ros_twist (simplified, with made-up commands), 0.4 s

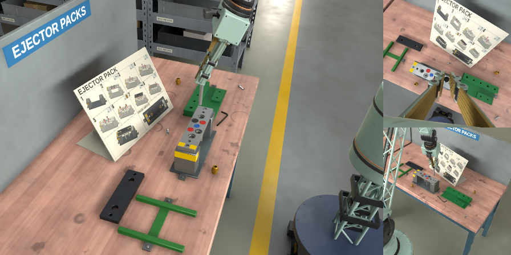R 237 -751 263, 7 -33 -94, -97 -26 1, 16. Camera 1184 -546 821, -76 -18 -63, -28 96 6

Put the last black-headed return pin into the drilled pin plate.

twist: {linear: {x: 0.196, y: 0.047, z: -0.028}, angular: {x: 0.00, y: -0.01, z: 0.24}}
gripper: {position: 0.000}
